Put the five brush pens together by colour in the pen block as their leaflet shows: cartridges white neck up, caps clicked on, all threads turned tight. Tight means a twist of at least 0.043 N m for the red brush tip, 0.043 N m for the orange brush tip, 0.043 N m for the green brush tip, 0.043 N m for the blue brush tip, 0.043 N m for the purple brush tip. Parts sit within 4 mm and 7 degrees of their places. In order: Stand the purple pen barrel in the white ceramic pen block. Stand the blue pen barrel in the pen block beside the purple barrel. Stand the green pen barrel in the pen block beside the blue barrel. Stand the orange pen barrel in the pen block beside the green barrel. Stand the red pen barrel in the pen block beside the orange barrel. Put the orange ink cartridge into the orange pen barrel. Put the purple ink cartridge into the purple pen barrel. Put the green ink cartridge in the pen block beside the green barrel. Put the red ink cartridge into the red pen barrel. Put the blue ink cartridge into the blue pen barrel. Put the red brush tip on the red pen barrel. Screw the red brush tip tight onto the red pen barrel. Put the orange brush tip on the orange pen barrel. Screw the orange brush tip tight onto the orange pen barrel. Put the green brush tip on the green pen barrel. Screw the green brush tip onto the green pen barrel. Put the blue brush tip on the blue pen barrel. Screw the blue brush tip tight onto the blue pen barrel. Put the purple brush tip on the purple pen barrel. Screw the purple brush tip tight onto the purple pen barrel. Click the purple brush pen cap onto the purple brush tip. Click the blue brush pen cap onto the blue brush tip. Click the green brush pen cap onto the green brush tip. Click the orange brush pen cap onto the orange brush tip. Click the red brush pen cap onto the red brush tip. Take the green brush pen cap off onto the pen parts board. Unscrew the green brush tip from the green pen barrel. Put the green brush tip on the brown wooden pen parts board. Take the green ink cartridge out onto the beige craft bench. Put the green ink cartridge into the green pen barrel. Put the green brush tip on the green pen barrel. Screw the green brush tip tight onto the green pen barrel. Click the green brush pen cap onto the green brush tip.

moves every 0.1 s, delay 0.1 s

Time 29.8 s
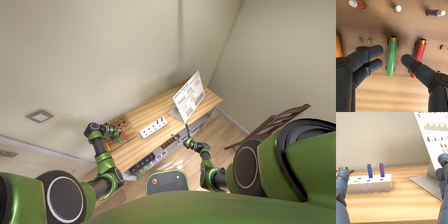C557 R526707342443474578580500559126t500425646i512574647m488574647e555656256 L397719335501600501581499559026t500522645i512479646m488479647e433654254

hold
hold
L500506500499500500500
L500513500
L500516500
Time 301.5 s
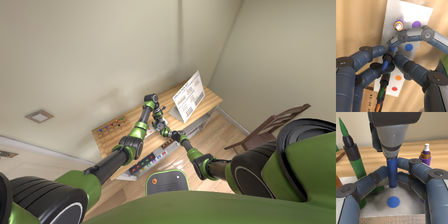C557 R480718366442511581581500559008t500488645i512513646m488512645e548655270 L480707366490599508571513431005t500512644i512482647m488497641e455640289

L500500500501444499500i500500499m500481505
L501500500501444499500i500502500m500491503
L501500500501443499500m500500501
L500499500501443499500
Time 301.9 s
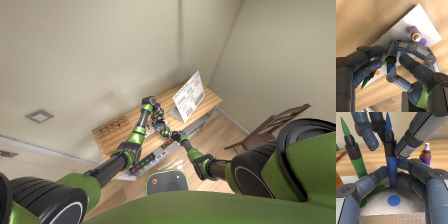C557 R480718365442510580581500559008t500488644i512513646m488513646e548655270 L479707367487599501599513491023t500519645i512480646m488478647e453644283

L500499500502443499500t500498500i500503500m500505499
L500499499502444500500i500501500m500502499
L500499499502446500500t500495499i500504499m500504499
L500499501501460500500t500496500i500505500m500505500
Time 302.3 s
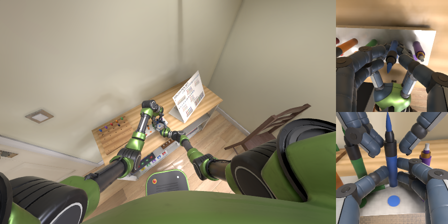C557 R480718365441510580581500559008t500488644i512513646m488513646e548655270 L479707367489599493580513559019t500518645i512483646m488482646e453648276

L501500501501477499500
L501500501501491500500t500497501i500504501m500504501
Lt500496500i500504500m500504500
Lt500496500i500505500m500505500
